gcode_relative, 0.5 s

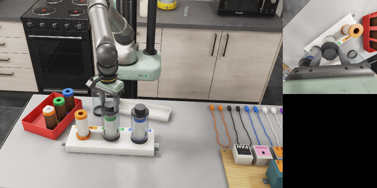R 651 6 215, 0 0 -100, -50 -87 0, 55. Base. Camera 1514 161 911, -81 -3 -59, -5 100 2

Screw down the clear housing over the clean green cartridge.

G91 G1 X0.3 Y-0.3 Z0.0 A-0.1 B0.1 C36.5 S54.8
